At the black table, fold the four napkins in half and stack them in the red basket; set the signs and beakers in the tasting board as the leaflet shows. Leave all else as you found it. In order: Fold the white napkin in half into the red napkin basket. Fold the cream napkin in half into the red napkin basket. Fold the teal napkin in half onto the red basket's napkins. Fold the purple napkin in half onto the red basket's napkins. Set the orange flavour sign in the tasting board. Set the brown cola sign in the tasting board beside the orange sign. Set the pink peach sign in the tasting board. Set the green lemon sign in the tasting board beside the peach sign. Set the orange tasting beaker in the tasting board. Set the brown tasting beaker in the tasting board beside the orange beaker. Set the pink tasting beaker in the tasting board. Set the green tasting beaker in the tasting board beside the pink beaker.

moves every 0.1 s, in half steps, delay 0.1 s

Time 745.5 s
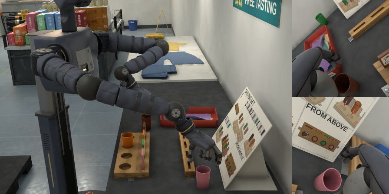C520 R551669532500600500596500473080t515499625i524594626m507594625r490540566l478539560e451595540 L495668656500600500400500506076t515499625i524409626m506408626r490460566l478460559e520601718

L507534519
L503538510
L501536504
L500530500
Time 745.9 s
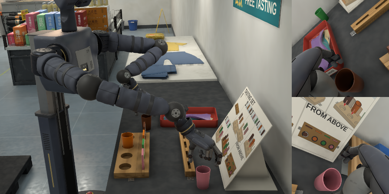C520 R551669532500600500596500473080t515499625i524594626m507594625r490540566l478539560e451595540 L497674661500600500400500506076t515499625i524409626m506408626r490460566l478460559e518603723

L500524500
L500516500
L500510500
hold
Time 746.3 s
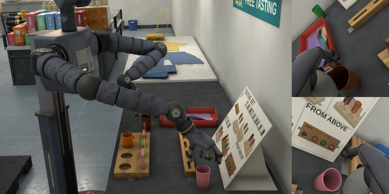C520 R551669532500600500596500473080t515499625i524594626m507594625r490540566l478539560e451595540 L497680661500600500400500505076t515499625i524409626m506408626r490460566l478460559e517606723

hold
hold
L503500500t500496500i500503500m500505500
hold
L503500500i500503500m500505500
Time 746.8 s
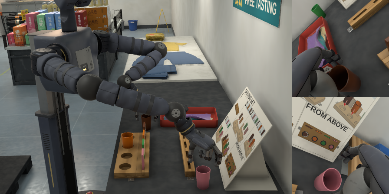C520 R551669531500600500596500473080t515499625i524594626m507594625r490540566l478539560e451595540 L498681661500600500400500505072t515497625i524410626m506411626r490460566l478460559e517606723

Lt500497500i500503500m500505500
Lt500497500i500504500m500505500
Lt500497500m500505500
Lt500497500i500504500m500505500
